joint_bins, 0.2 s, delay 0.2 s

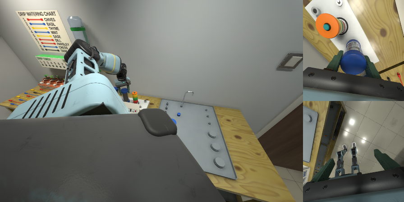R joints 105 39 -56 131 -71 116 -85, 325 -169 348, 0 0 -100, 0 -100 0, 110. L joints 36 106 -65 64 -49 58 47, 194 800 133, 0 0 -100, -99 -11 0, 56. Torso joints 461. Base. Head 66 39. Camera 114 77 609, 32 71 -63, 91 -41 0

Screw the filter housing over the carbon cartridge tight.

128 128 128 128 128 128 128 255 137 126 125 126 122 132 49 107 128 128 128 128 128 128
